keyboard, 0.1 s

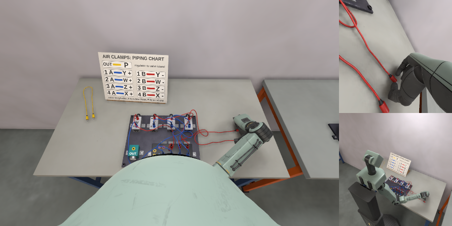R 418 807 425, 32 95 6, -20 0 98, 13, tips 22 33 129, 23 79 131, 8 52 89, -13 49 79. Base. Head 0 56. Camera 811, 0 83 56, 100 0 0

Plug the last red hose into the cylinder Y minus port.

> r4 x1
